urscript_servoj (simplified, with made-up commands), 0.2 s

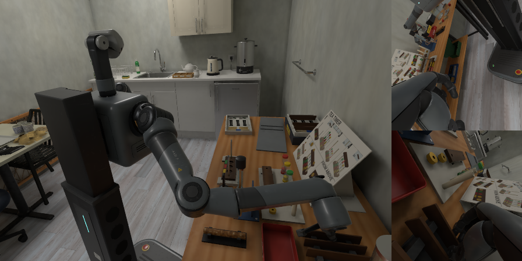R joints -36 50 52 76 94 -64 -93, 214 -783 38, 19 -39 -90, 90 43 1, 15, tips 17 31 123, 25 62 125, 6 62 124, -13 40 67. L joints -9 76 14 139 105 -78 -73, 395 257 174, 34 4 -94, 33 93 15, 25, tips 18 -18 107, 27 -75 109, 6 -44 75, -13 -40 67. Torso joints 642. Base. Camera -440 -740 662, 74 53 -41, 55 -83 -6
right: servoj([-0.6208, 0.8708, 0.9004, 1.3271, 1.6334, -1.1251, -1.6317])
right: rq_move(216)
right: set_thumb([0.017, 0.031, 0.123])
right: set_index([0.025, 0.062, 0.125])
right: set_middle([0.006, 0.062, 0.124])
right: set_ring([-0.013, 0.040, 0.067])
left: servoj([-0.1602, 1.3300, 0.2505, 2.4255, 1.8383, -1.3642, -1.2807])
left: rq_move(188)
left: set_thumb([0.018, -0.018, 0.107])
left: set_index([0.027, -0.075, 0.109])
left: set_middle([0.006, -0.044, 0.075])
left: set_ring([-0.013, -0.040, 0.067])
set_torso([0.642])
set_base([0.000, 0.000, 0.0000])

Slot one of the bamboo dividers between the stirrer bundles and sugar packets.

right: rq_move(238)
right: set_thumb([0.017, 0.036, 0.123])
right: set_index([0.025, 0.057, 0.125])
right: set_middle([0.006, 0.057, 0.124])
set_base([0.000, 0.000, 0.0003])
